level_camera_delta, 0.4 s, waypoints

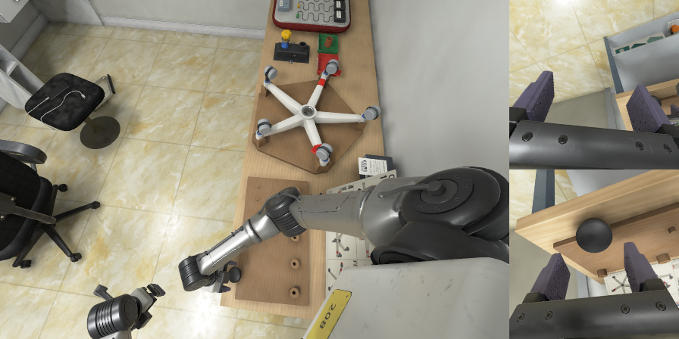R -93 879 -5, 46 89 -4, 22 -8 97, 70. L -317 785 -87, 0 100 0, 62 0 79, 94. Base. Head -52 66. Camera 952, 0 91 41, 100 0 0

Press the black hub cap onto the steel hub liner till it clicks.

R513540502505512494499 B500500500
